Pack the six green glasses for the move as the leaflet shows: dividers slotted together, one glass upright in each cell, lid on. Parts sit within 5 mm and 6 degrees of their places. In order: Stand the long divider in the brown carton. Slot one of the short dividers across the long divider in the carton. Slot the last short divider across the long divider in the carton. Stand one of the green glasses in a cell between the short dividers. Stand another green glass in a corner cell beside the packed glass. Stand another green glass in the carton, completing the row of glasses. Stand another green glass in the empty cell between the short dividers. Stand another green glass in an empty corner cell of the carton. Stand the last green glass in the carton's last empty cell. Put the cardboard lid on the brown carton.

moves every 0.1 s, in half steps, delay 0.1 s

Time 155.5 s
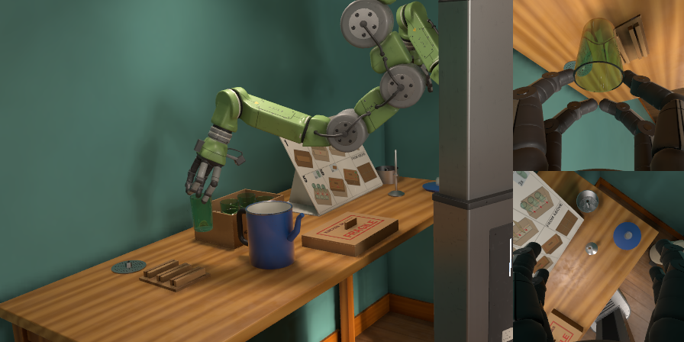C513 R619569796502591542600501494126t518426647i518574647m482574647r482426647e641560714 L450612668455588486529499404050t518533647i518467647m482492641r482509641e549575651

L505454622502518501500
L513458622503516500500
L517466623501516498500
L518486619500514500500
L515514606502512501500
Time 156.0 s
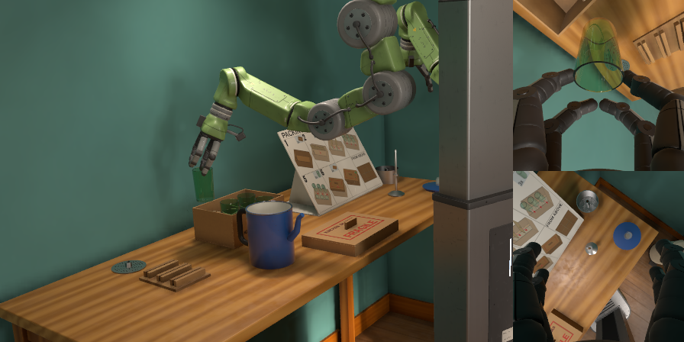C513 R619569796502591542600501494126t518426647i518574647m482574647r482426647e641560714 L451602700454588493515499401050t518533647i518467647m482492641r482509641e541569662

L513536577503508500500
L507542539503506500500
L504534511
hold
L502502497
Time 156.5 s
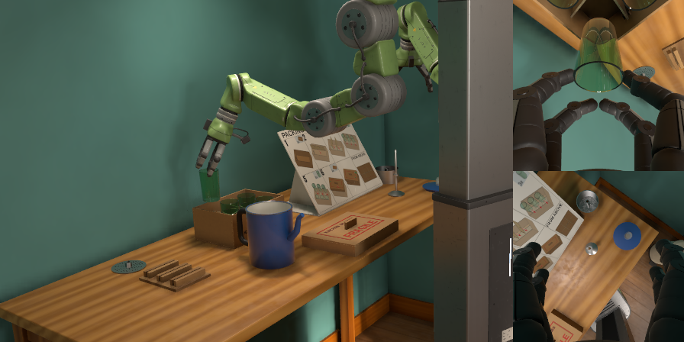C513 R619569796502591542600501494126t518426647i518574647m482574647r482426647e641560714 L453609717453588496508500400050t518533647i518467647m482492641r482509641e539570668

hold
hold
L501516498
L501536498
L502554497
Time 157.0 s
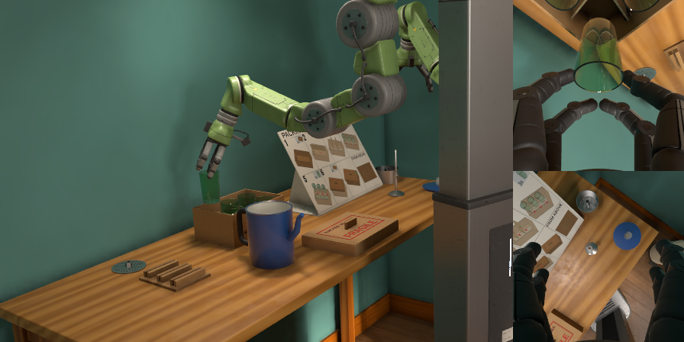C513 R619569796502591542600501494126t518426647i518574647m482574647r482426647e641560714 L453611717453588497508500400050t518533647i518467647m482492641r482509641e539570668

L502562497499500502500
L504570498
L503570500
L501564498
L501554498
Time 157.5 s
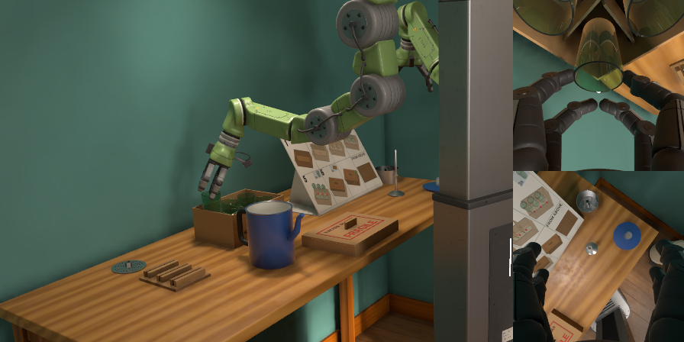C513 R619569796502591542600501494126t518426647i518574647m482574647r482426647e641560714 L454627717453588496508499400050t518533647i518467647m482492641r482509641e540575667

L502538497
L504524498
L503510500
hold
Li499526493
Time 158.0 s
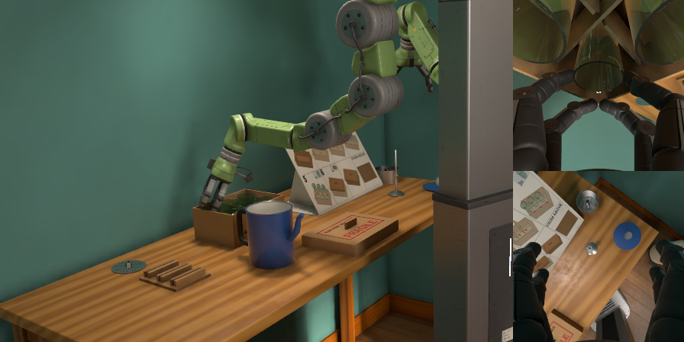C513 R619569796502591542600501494126t518426647i518574647m482574647r482426647e641560714 L453637717453588496508499400050t518533647i518467647m482492641r482509641e540577667

Li499526493
Lt500505500i500500499
Lt500511500i500492501
Lt500512500
Li500491501
Lt500498500i500497500
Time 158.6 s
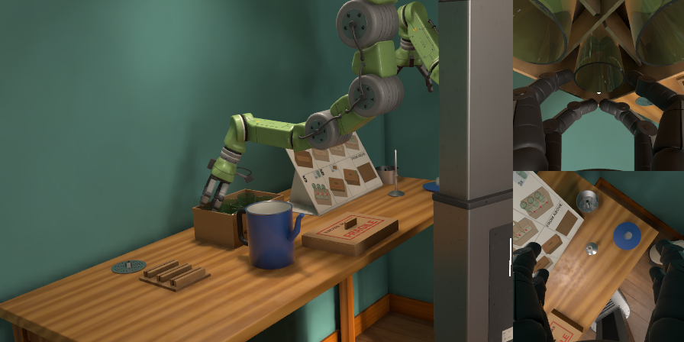C513 R619569796502591542600501494126t518426647i518574647m482574647r482426647e641560714 L454637717453588496508499400064t518542647i518462647m482492641r482509641e540577667

Lt500493500i500501499
Lt500489500i500503499
Lt500495500i500502499
Lt500501500
Lt500504500
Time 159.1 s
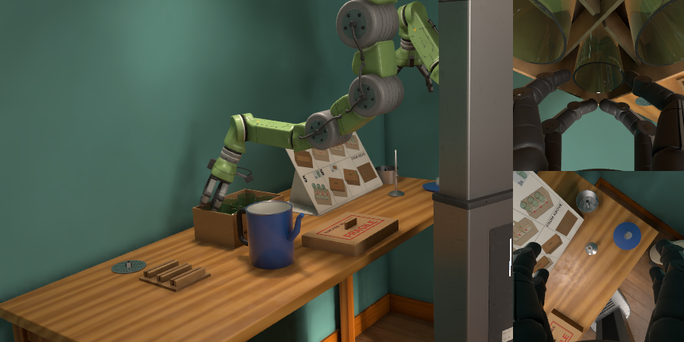C513 R619569796502591542600501494126t518426647i518574647m482574647r482426647e641560714 L454637717453588496508499400058t518535647i518461647m482492641r482509641e540577667

Lt500503500
Lt500501500
hold
L501496498
L501482498
L504466498
L526456500497506498500
L556454504494516495500
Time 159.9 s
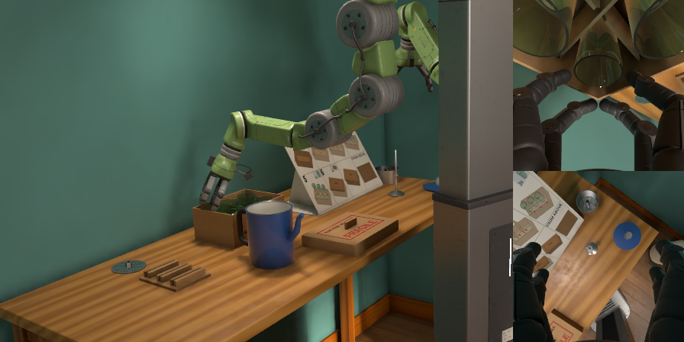C513 R619569796502591542600501494126t518426647i518574647m482574647r482426647e641560714 L454634717453588496508500400061t518538647i518461647m482492641r482509641e540576667

L590460505485532490500
L616468508477548487500
L623478509472560483500
L619484508472564483500
L609492505474566482500
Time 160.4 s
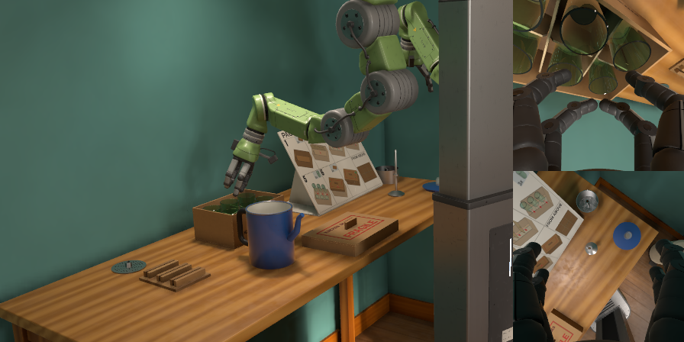C513 R619569796502591542600501494126t518426647i518574647m482574647r482426647e641560714 L476625719459591497476486404061t518538647i518461647m482492641r482509641e551575661

L603496502475568480500
L598500499477570481500
L596504495478570483500
L596508492481570482500
L596512489482570481500
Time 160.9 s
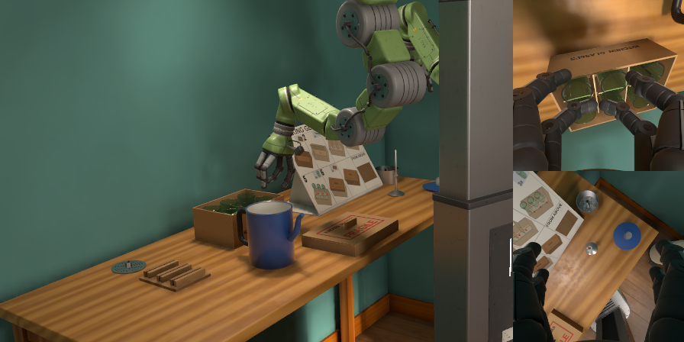C513 R619569796502591542600501494126t518426647i518574647m482574647r482426647e641560714 L503624719471596498424476439061t518538647i518461647m482492641r482509641e559574654

L594516485485570480500
L593522482487570482500
L594526478488572483500
L597530475491572483500
L600532467492572481500
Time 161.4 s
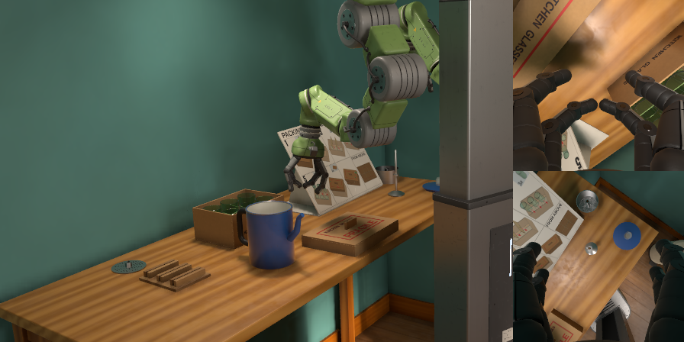C513 R619569796502591542600501494126t518426647i518574647m482574647r482426647e641560714 L527628716484599499401484498061t518538647i518461647m482492641r482509641e564574644

L603532457494570482500
L596530443497564485500
L583526433498556486500
L558518436500540490500
L533508449501524493500
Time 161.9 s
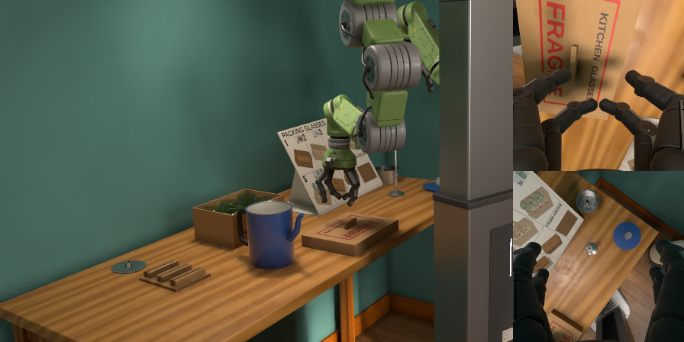C513 R619569796502591542600501494126t518426647i518574647m482574647r482426647e641560714 L551636704497600500415497553061t518538647i518461647m482492641r482509641e567574628

L514502470498512496500
L504500488
hold
Le501538498
Le501538498
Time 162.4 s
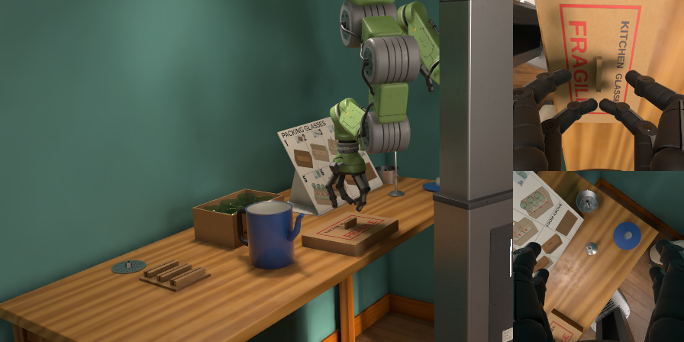C513 R619569796502591542600501494126t518426647i518574647m482574647r482426647e641560714 L556637697500600500422500563061t518538647i518461647m482492641r482509641e567573621

Le501532498
L500500497
L500502497t500497500i500503500m500491505r500508505
L498516499t500492500i500508500
L500534500503500500500t500488500i500512500
L500548500t500488500i500512500m500497502r500503502
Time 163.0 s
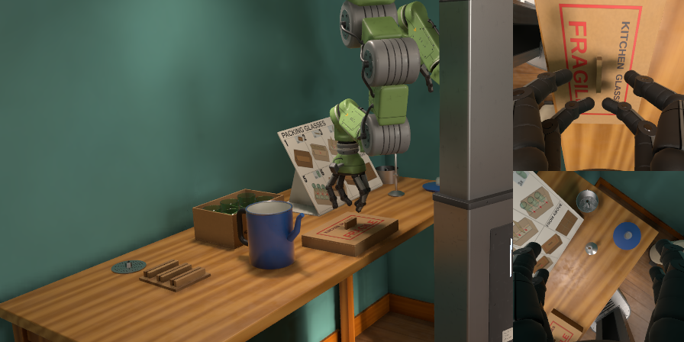C513 R619569796502591542600501494126t518426647i518574647m482574647r482426647e641560714 L555638697500600499422500563056t518535647i518464647m482486645r482514645e567574621

L501552498t500488500i500512500
L501544498t500495500i500511500
L500530497t500495500i500505500
L501514498t500499500
L500504500t500495499i500505498m500506498r500494498
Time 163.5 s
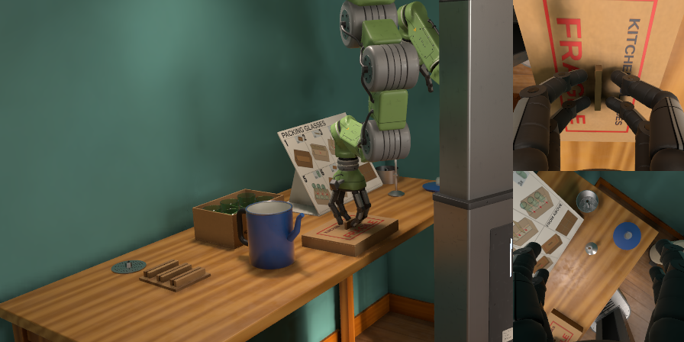C513 R619569796502591542600501494126t518426647i518574647m482574647r482426647e641560714 L555649697500600500422500563025t518521647i518480647m482483647r482517647e567578621

Lt500498500i500502500m500499500r500500499
Lt500496498i500506498m500505498r500495498
Lt500498501i500500501m500501501r500499501
Lt500496501i500503501m500503501r500497501
Lt500497501i500502501m500503501r500498501
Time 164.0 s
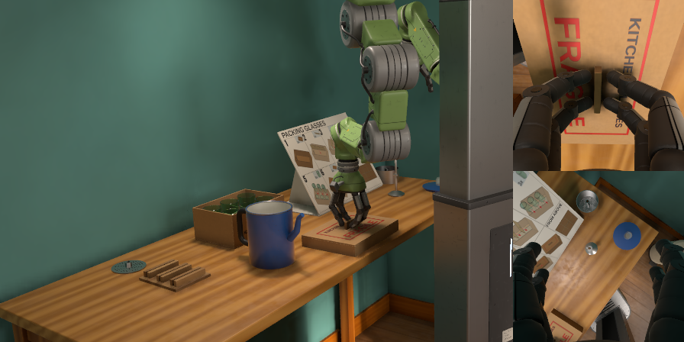C513 R619569796502591542600501494126t518426647i518574647m482574647r482426647e641560714 L555650698500600501422500563016t518516646i518484645m482486646r482514645e567578622

Lt500495500i500504500m500505500r500496500
Lt500494500i500505500m500505500r500495500
Li500505500m500505500r500495500
Lt500499500i500505500m500500499r500501500
Lt500498499i500502499m500504498r500498499
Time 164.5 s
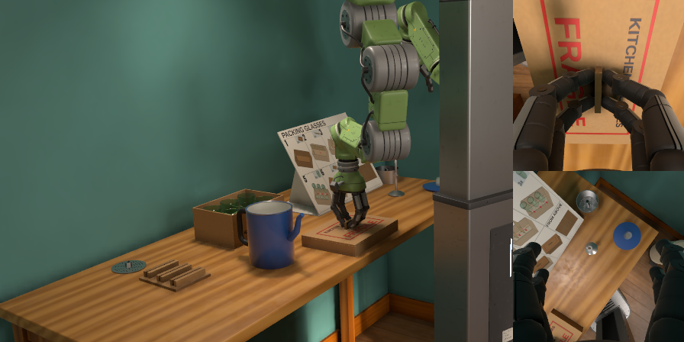C513 R619569796502591542600501494126t518426647i518574647m482574647r482426647e641560714 L555650698500600501422500563006t518510647i518488647m482489648r482510647e567578622

Lt500492496i500510496m500512495r500489495
Lt500485493i500517491m500520491r500479490
L501500498t500482491i500522488m500524488r500475487
Lt500484492
Lr500477488
Li500522489
hold
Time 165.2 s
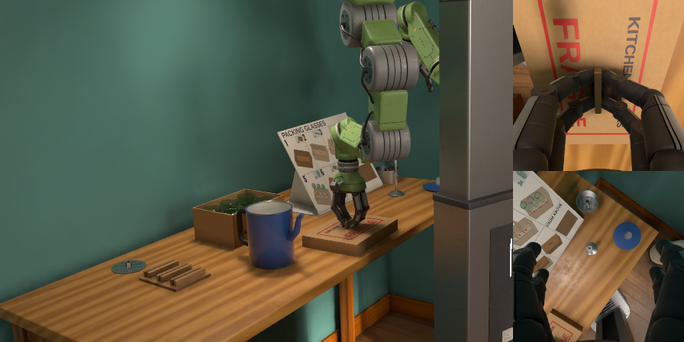C513 R619569796502591542600501494126t518426647i518574647m482574647r482426647e641560714 L555650698500600501422500563002t518508646i518490646m482491646r482509646e567578621

L501496498
L501482498
L500464500
L496438502
L491416505
L478398515
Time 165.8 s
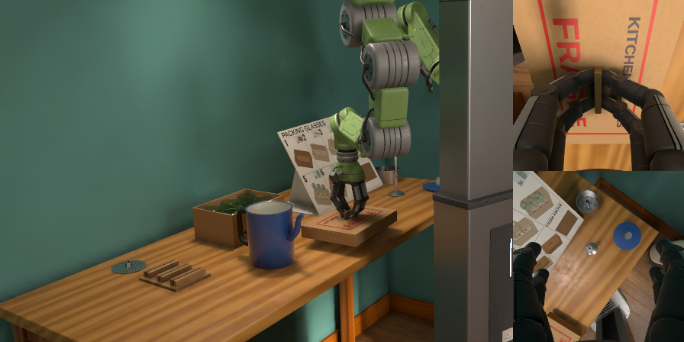C513 R619569796502591542600501494126t518426647i518574647m482574647r482426647e641560714 L555641698500600501422500563002t518508646i518490646m482491646r482509646e567576621

L461394530
L439406548e497490577
L419428563499502502500
L404454572
L396474573
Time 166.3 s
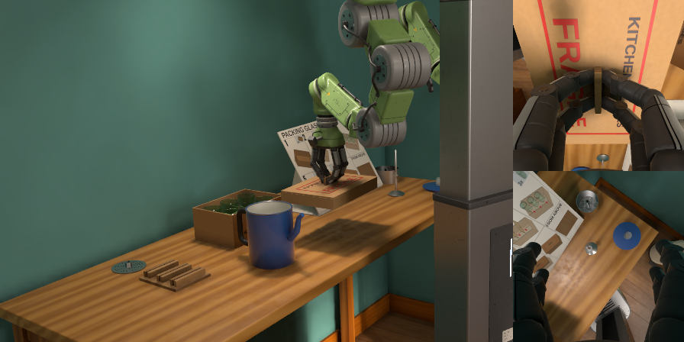C513 R619569796502591542600501494126t518426647i518574647m482574647r482426647e641560714 L540618709500600501423500563002t518508646i518490646m482491646r482509646e567572635

L389486565500502500500
L382492555
L378498538
L374500527
L371504515
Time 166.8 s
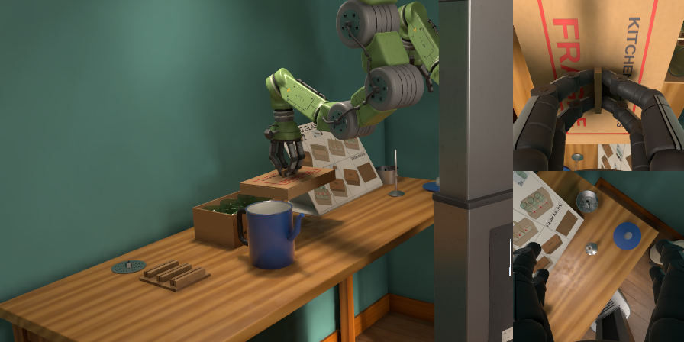C513 R619569796502591542600501494126t518426647i518574647m482574647r482426647e641560714 L511616724501600500423501564002t518508646i518490646m482491646r482509646e554571660

L373508506
L379514501500502503500
L393518499
L422520499
L453522498
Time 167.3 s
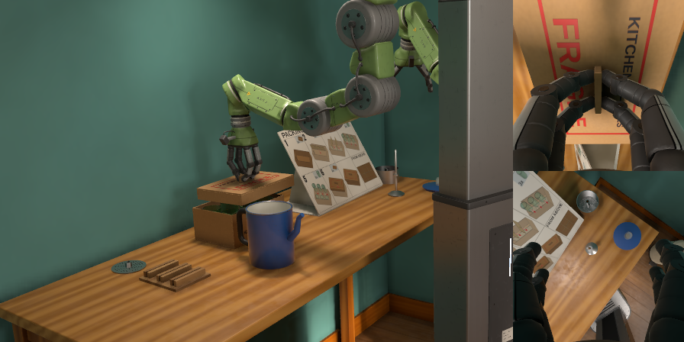C513 R619569796502591542600501494126t518426647i518574647m482574647r482426647e641560714 L480619725501600499424501565002t518508646i518490646m482491646r482509646e536569672

L481514498
L497506500
L503500500
L503500500502500501500
hold
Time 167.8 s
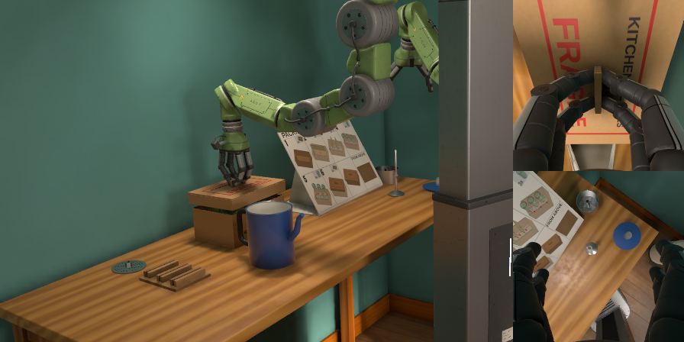C513 R619569796502591542600501494126t518426647i518574647m482574647r482426647e641560714 L476621725500600500424500565002t518508646i518490646m482491646r482509646e532570674

hold
L503506500
L504512498502502501500
L504514498503504500500
L502514497503504500500
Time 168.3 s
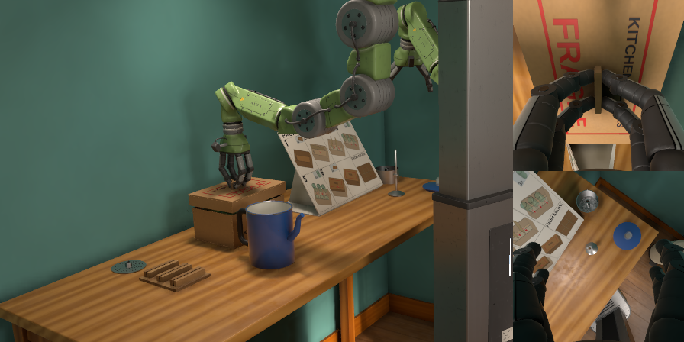C513 R619569796502591542600501494126t518426647i518574647m482574647r482426647e641560714 L476623725500600501424499565002t518508646i518490646m482491646r482509646e533570673

L501514498
L501520498
L501526498
L501532498
L501528498
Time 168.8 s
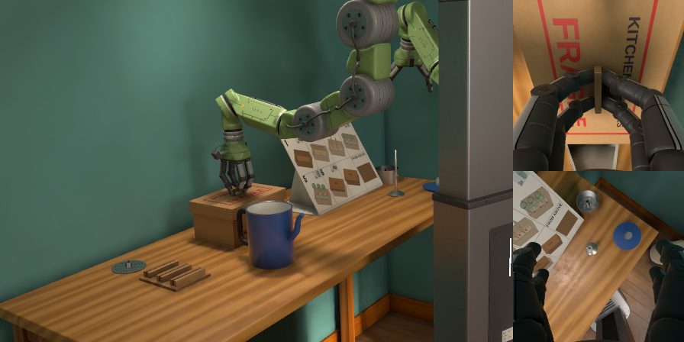C513 R619569796502591542600501494126t518426647i518574647m482574647r482426647e641560714 L476629725500600502425499566002t518508646i518490646m482491646r482509646e533573673

L503520500
hold
hold
hold
L501502498
Lt500488495i500517492m500517492r500482491
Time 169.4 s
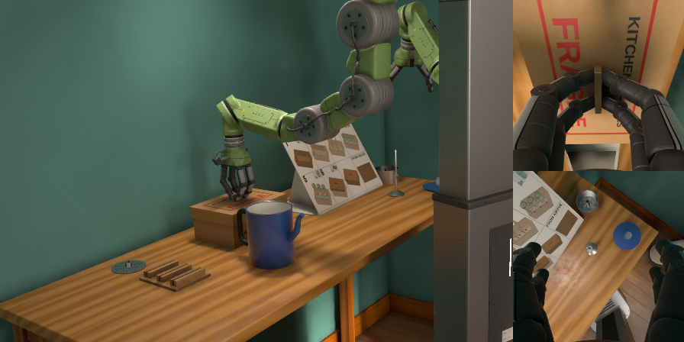C513 R619569796502591542600501494126t518426647i518574647m482574647r482426647e641560714 L476633725500600502425499566002t518508646i518490646m482491646r482509646e533574673

Lt500496499i500506498m500506498r500494498
Lt500501500i500499500m500499500r500501500
Lt500501500i500499500m500499500r500501500
Lt500502500i500498500m500498500r500502500
Lt500502500i500498500m500498500r500502500
Lt500506500i500494500m500494500r500505500
Li500495500r500505500
Lt500506500
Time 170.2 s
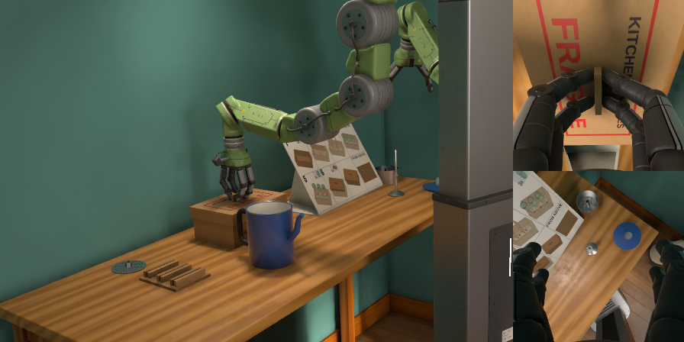C513 R619569796502591542600501494126t518426647i518574647m482574647r482426647e641560714 L476633725500600502425499566010t518512647i518486646m482487647r482513647e533574673

Lt500503500i500499500
Lt500501500
hold
hold
L501482498t500505500i500495500m500495500r500506500
L504464495t500511500i500489500m500489500r500511500
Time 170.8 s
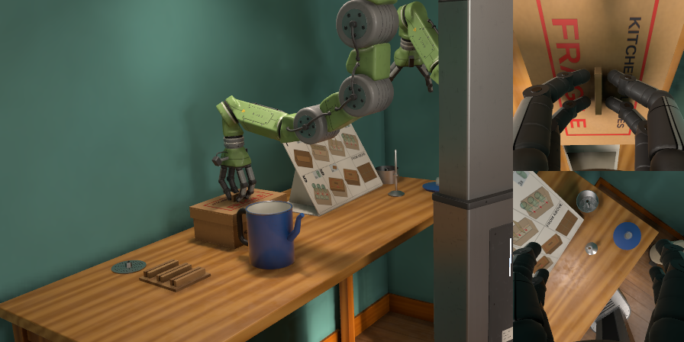C513 R619569796502591542600501494126t518426647i518574647m482574647r482426647e641560714 L476633725500600502425499566019t518517647i518483646m482483647r482517647e533574673

L517444485t500516500i500484500m500484500r500516500
L534432471t500517500i500482500m500482500r500518500
L550422456t500516500i500483500m500483500r500517500
L562418444
L563422443i500494500
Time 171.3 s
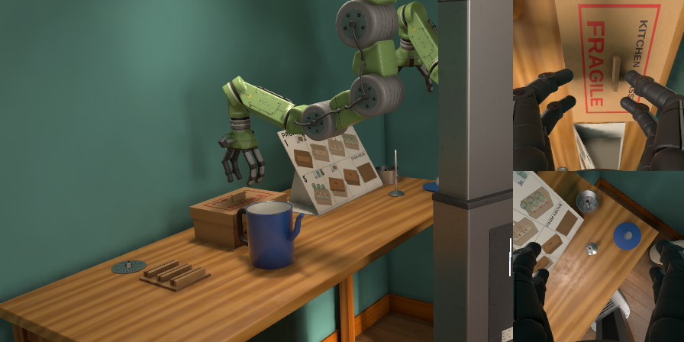C513 R619569796502591542600501494126t518426647i518574647m482574647r482426647e641560714 L483617719499600502425498566063t518540647i518461647m482461647r482539647e539571668

L555430450
L541448461
L528466474
L516482487
hold
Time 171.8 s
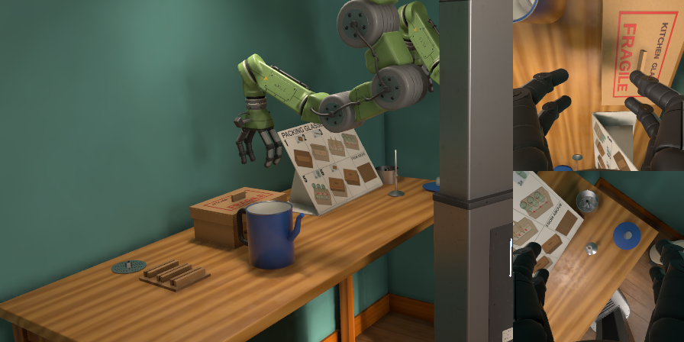C513 R619569796502591542600501494126t518426647i518574647m482574647r482426647e641560714 L494603709500600502425498566070t518543647i518457647m482457647r482543647e549565659

hold
hold
hold
hold
L502500497
L504500495
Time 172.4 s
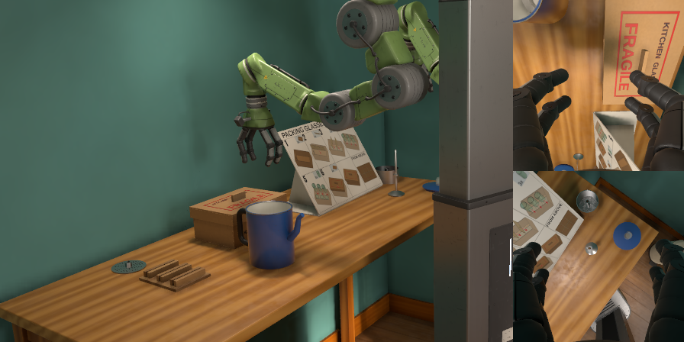C513 R619569796502591542600501494126t518426647i518574647m482574647r482426647e641560714 L494603709500600502425499566070t518543647i518457647m482457647r482543647e549564659

hold
L501498498
hold
hold
hold
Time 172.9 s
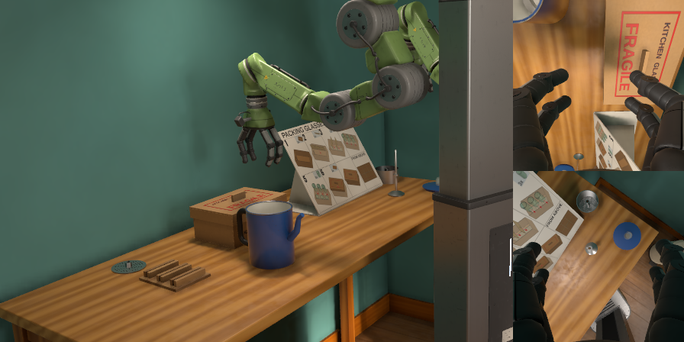C513 R619569796502591542600501494126t518426647i518574647m482574647r482426647e641560714 L495603709500600502425499566070t518543647i518457647m482457647r482543647e549564658

hold
hold
hold
hold
hold
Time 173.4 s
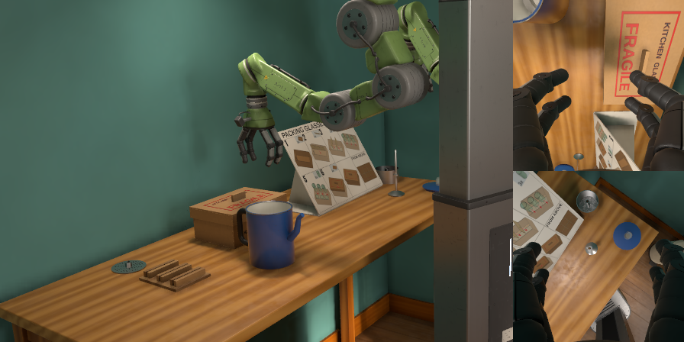C513 R619569796502591542600501494126t518426647i518574647m482574647r482426647e641560714 L495603709500600502425499566070t518543647i518457647m482457647r482543647e549564659

done
